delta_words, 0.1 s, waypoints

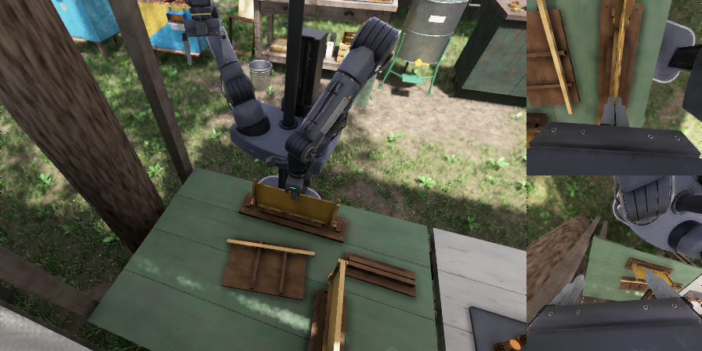R -200 396 886, 2 96 -30, 100 0 7, 110. L 96 705 530, 0 100 0, 32 0 95, 1. Base. Camera 845, -1 75 66, 100 2 0

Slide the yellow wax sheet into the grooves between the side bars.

R right 0 tipaway 0 L right 0 tipaway 0 open 29 B500500500
